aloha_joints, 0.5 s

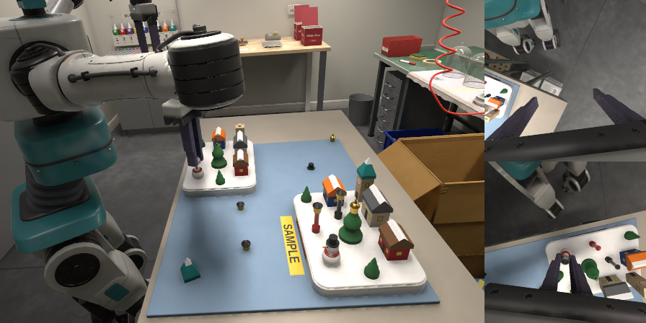R joints 102 61 -102 140 -87 85 -47, 294 -214 91, 0 0 -100, 81 58 -1, 19. L joints 131 53 -105 113 -61 98 -121, 373 235 264, 0 0 -100, 0 100 0, 128. Torso joints 370. Base. Camera 42 -856 473, 45 74 -51, 83 -55 -6
[2.288, 0.933, -1.832, 1.979, -1.060, 1.705, -2.117, 1.00, 1.786, 1.058, -1.783, 2.442, -1.518, 1.480, -0.823, 0.15, 0.370, 0.000, 0.000, 0.000]

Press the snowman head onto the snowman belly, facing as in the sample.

[2.288, 0.933, -1.833, 1.978, -1.060, 1.705, -2.118, 1.00, 1.771, 1.053, -1.790, 2.440, -1.539, 1.472, -0.851, 0.00, 0.370, 0.000, 0.000, 0.000]
